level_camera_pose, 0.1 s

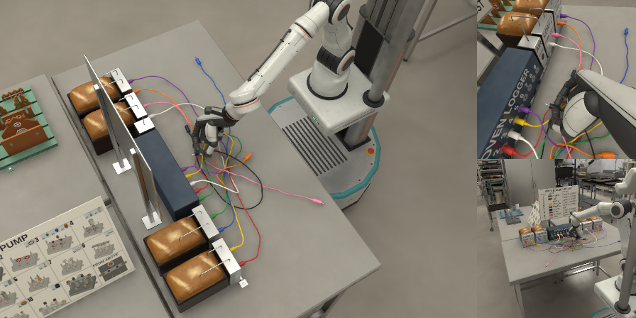R -77 1530 914, -26 76 -60, -47 45 76, 0, tips 25 53 155, 27 79 156, 9 64 89, -15 61 79, -31 60 72. Base. Camera 1583, 3 86 51, 100 -4 0
R481882479474576440453545576000t500500500i500500500m500500500r500500500l500500500 B500500500

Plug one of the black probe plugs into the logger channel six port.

R479884478474576441454544577000t501515492i502486492m500499501l501500500
